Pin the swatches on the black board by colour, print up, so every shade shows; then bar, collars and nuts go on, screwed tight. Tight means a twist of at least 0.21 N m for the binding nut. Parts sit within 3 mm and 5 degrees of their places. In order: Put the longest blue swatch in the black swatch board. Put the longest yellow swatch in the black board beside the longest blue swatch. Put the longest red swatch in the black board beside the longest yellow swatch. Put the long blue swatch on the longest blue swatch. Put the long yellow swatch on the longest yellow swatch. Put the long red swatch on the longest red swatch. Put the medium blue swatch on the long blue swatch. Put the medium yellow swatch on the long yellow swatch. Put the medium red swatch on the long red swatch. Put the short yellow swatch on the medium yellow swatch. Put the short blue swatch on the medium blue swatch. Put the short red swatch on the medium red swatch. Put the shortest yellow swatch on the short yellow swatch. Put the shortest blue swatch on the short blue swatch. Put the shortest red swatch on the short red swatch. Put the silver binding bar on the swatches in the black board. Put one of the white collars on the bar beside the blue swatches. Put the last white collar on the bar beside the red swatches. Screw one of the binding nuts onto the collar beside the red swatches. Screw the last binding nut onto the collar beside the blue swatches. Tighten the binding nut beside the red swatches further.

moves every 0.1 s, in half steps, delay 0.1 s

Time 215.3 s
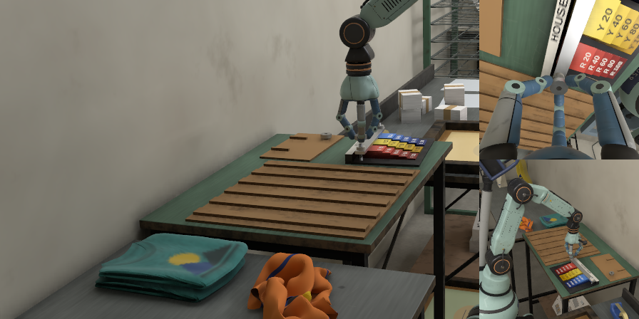C516 R563627719499600501581501442024t500480646i517509646m483510646e632519690

R500506500
R500508500
R500508500
R500506500
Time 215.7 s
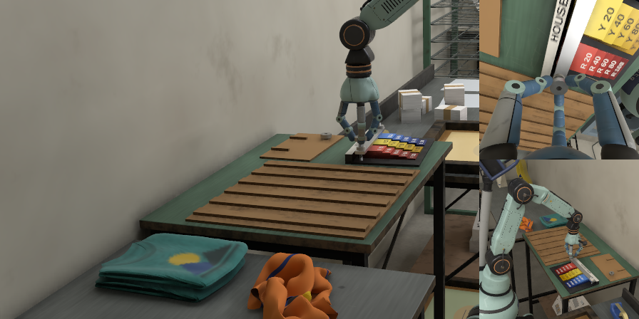C516 R563628719499600501581501442024t500480646i517509646m483510646e631520691

R500504500
hold
hold
hold
Ri490497496
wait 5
R500500500500526500500
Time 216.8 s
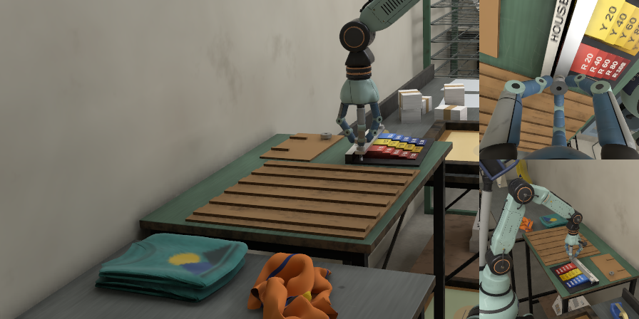C516 R563629719499600501581501442024t500480646i517510646m483510646e631520691

R500500500500558500500
R500498500500586500500
R500500500500606500500
R498500500500614500500
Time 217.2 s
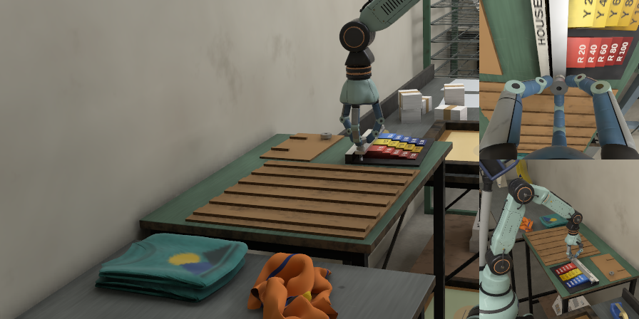C516 R563629719499600501552501415024t500480646i517510646m483510646e631520691

R498498500500616500500
R498500500500618500500
R500500500500618500500
R500500500500616500500
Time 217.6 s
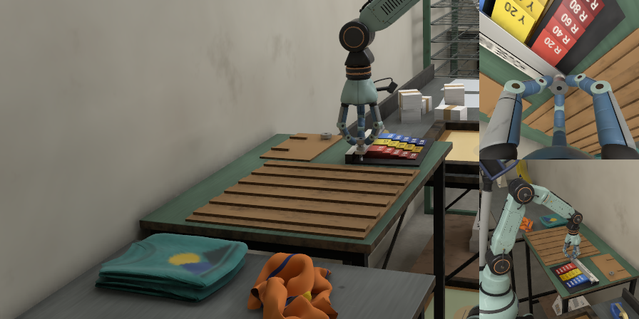C516 R563629719500600500478500402024t500480646i517510646m483511646e631520691

R498500500500618500500
R498500502500616500500
R498500502500618500500
R500500502502618500500
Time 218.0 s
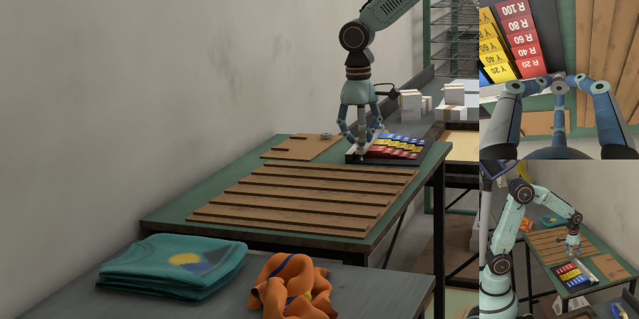C516 R563629719500600500406500466024t500480646i517509646m483510646e631520691

R500500502502616500500
R500500500500618500500
R500500502500618502500i488498495m509492495
R500500502500618500500
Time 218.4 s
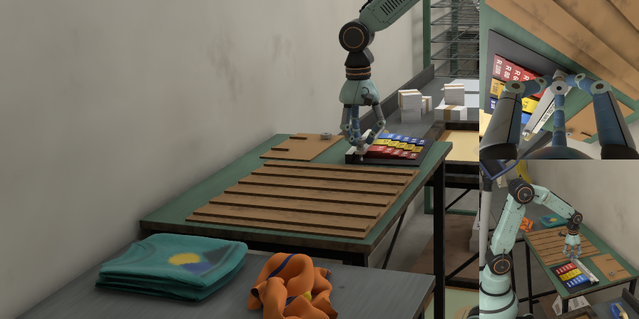C516 R563629719500600500414500552024t500480646i518509646m483510646e631520691

R500500502500616500500
R500500502500620500500
R500498500502618500500
R500500500502618500500
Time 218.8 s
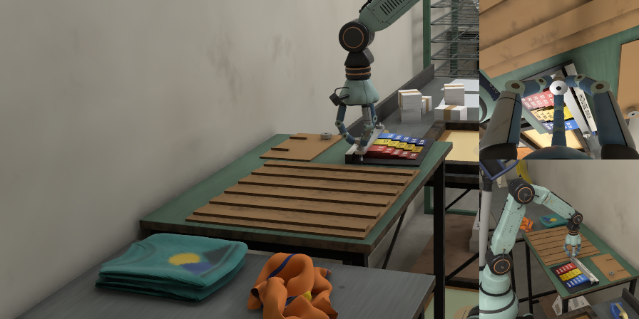C516 R563630719500600500487500599024t500480646i517509646m483509646e630520691

R500500500500616500500
R500498500500618500500i490498496m510494495
R500500500500618500500
R500500500502618502500
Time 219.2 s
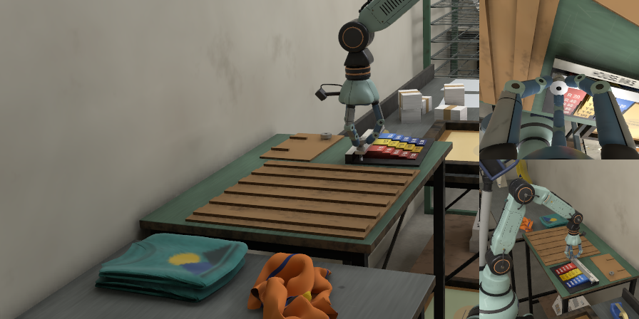C516 R563630719500600500569500572024t500480646i517510646m482510646e630520691

R502500500502614500500
R500500500500592500500
R500500500500568500500
R500498500500538500500
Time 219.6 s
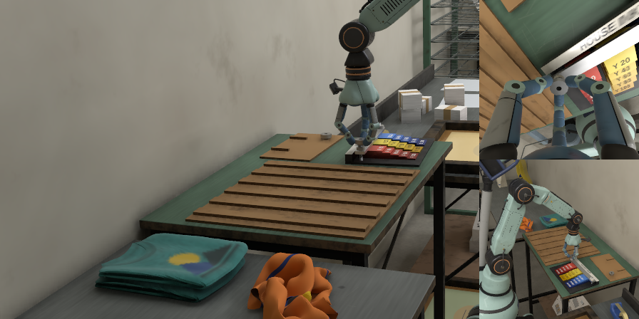C516 R563630719500600500600500499024t500480645i517510646m482510646e630520691

hold
hold
Ri491497496m511494495
R500500500500498500500t500503499i496498498m505497498
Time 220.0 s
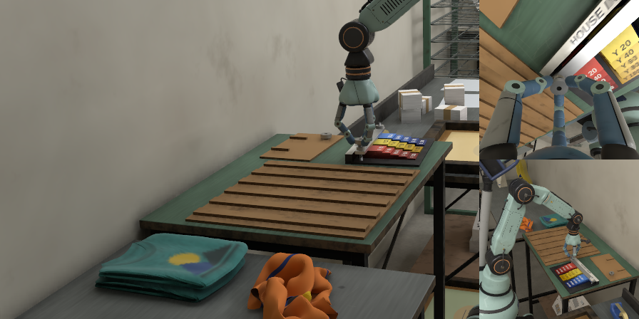C516 R563630719500600500598500482024t500480645i517510646m482510646e630520691

R500500500500492500500t500499500i501500500m499500500
R500500500500470500500t500498500i502501500m498501500
R500500500500444500500t500497500i503502500m497502500
R500500500500416500500
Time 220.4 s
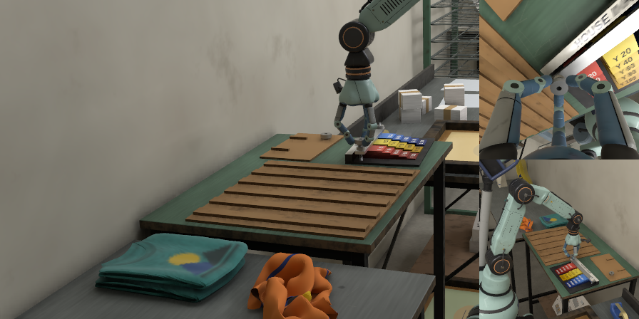C516 R563630719500600500600500498028t500478646i518511646m480511646e630520691

R500500500500394500500
R500500500500384500500t500499500i502501500
R500500500500382500500t500498500m499501500
R500500500500382500500
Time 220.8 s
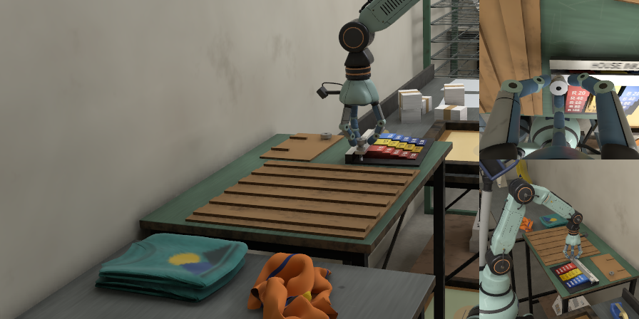C516 R563630719500600501578500562032t500476646i520512646m479512646e630520691

R500500500498382500500t500498501i501500501
R500500500498384500500i501500501
R500500500500382500500
R500500500500382500500m499500500
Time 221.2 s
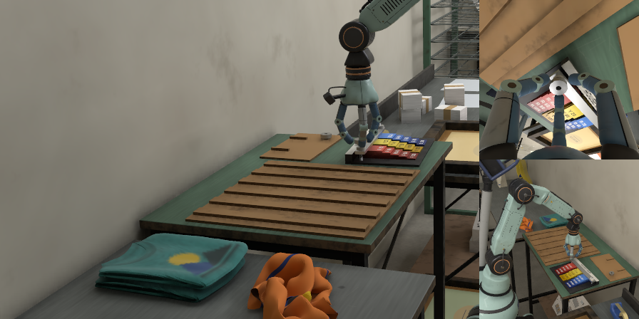C516 R563630719499600500489500599036t500474647i522513647m478513646e631520691

R500500500500382500500
R500500500500384500500
R500500500500382500500
R500500500500382498500
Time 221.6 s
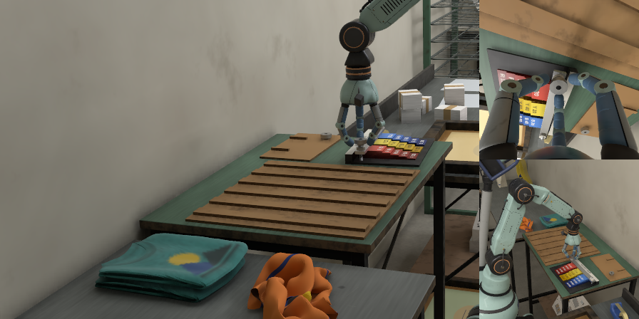C516 R563629719499600500415499553036t500474647i522513647m477513646e631520691

R500500500500382498500
R500500500500384500500
R500500500500382500500
R500500500500382500500
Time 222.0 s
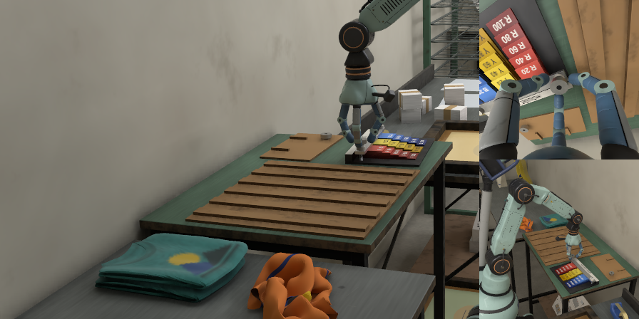C516 R563629719499600501406500467036t500474647i522513647m477513646e631520691

R500500500500382500500
R500500500500384500500
R500500500500384500500
R500500500500382500500
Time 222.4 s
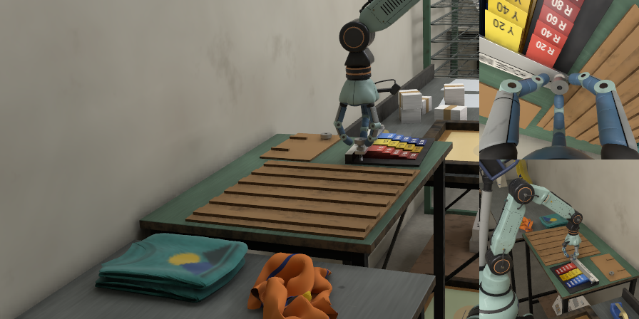C516 R563629719499600501466500406036t500474647i522513647m477513646e631520691

R500500500500382500500
R500500500500382500500
R500500500500386500500
R500500500500408500500
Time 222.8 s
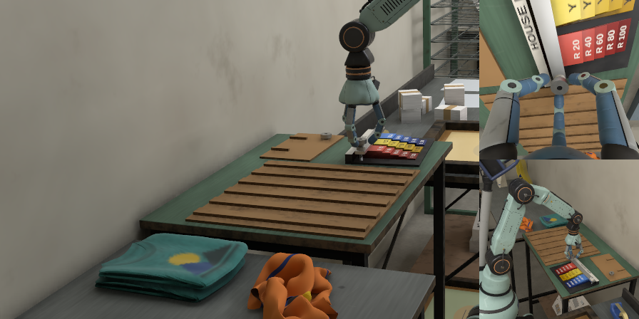C516 R563630719499600500552501415036t500474647i522513647m477513646e631520691

R500500500500436500500
R500500500500466500500
hold
hold
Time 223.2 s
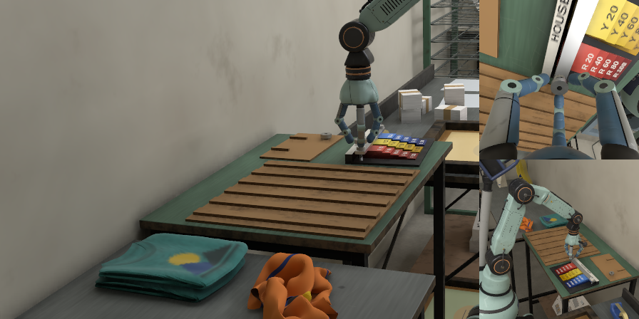C516 R563630719499600500582501442036t500474647i522513647m477513646e631520691

R500500500500502500500t500505500i495497500m504498501
R500500500500504500500m508496501
R500500500500506500500t500505500i495497500m504498500
R502500500500506500500t500505500i495497500m505497500
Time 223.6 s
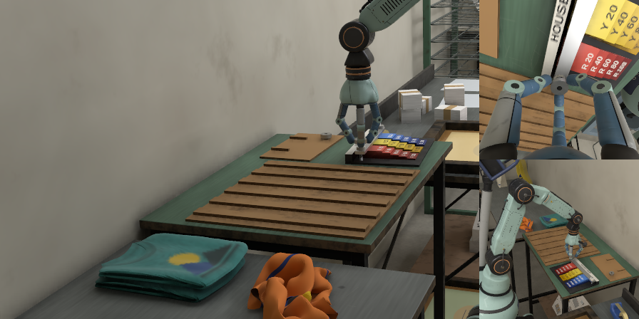C516 R563630719499600500581501441028t500478647i519511647m481511647e631520691

R500500500500514500500t500502499i496498498m505497498
R500500500500528500500t500505498i492496496m509495496
R500500500500552500500t500508496i488494494m513493493
R500500500500576500500m512493494
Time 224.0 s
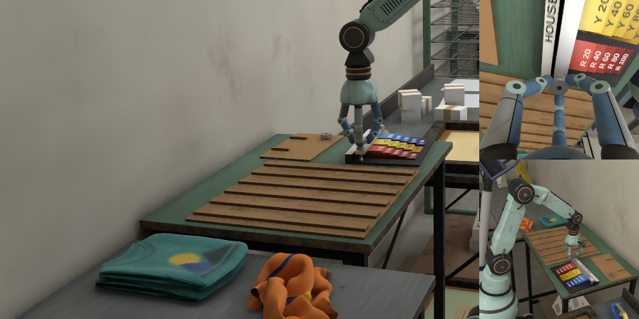C516 R563630719499600500569501428024t500480647i518509647m482511647e631520691

R500500500500598500500m511493494
R500500500500612500500i488495494
R500500500500616500500
R500500500500618500500m510493495
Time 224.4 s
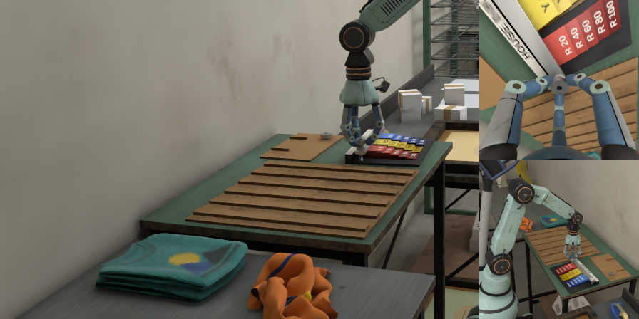C516 R563630719499600500501500400024t500480646i518509647m483510647e631520691

R500498500500620500500
R500498500500618500500
R500500500500616500500
R500500500500616500500
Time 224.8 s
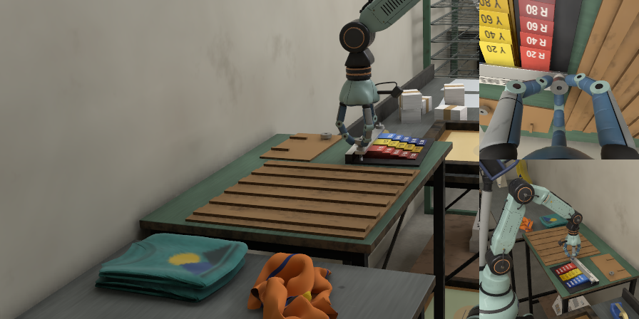C516 R563630719499600501422500437024t500480646i518509646m483510647e631520691

R500500500500618500500
R500500500500618500500
R500498500500620500500
R500498500500618500500
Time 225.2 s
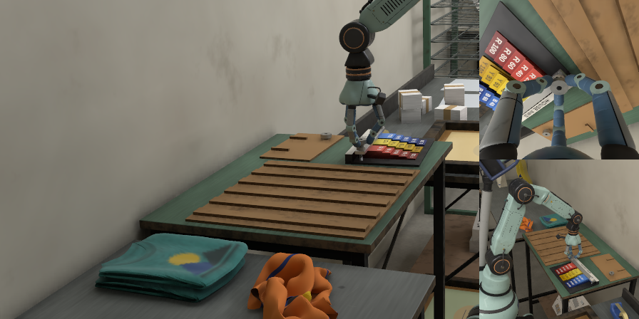C516 R563630719500600501402499522024t500480646i518509646m483510647e630520691

R500500500500616500500
R500500500500618502500
R500500500500616502500
R500500500500618500500
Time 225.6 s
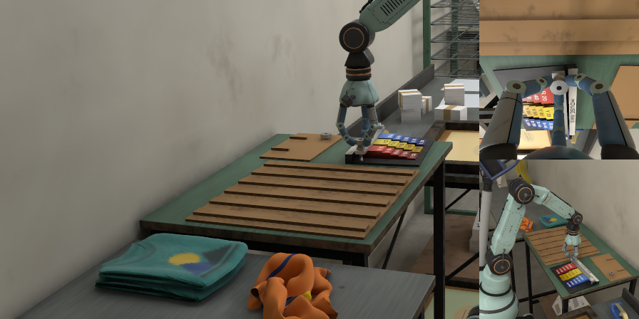C516 R563630719499600501456499590024t500480646i518509646m483509647e630520691

R500500500500618500500
R500498500500618500500
R500498500500618500500
R500500500502616500500
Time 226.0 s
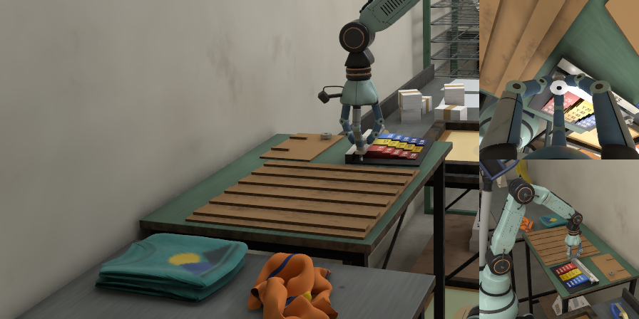C516 R563630719500600500542500591024t500480646i518509646m483509647e630520691

R500500500502618500500
R500500502500618500500i489496495m511495495
R500500502500618500500
R500500500500610500500
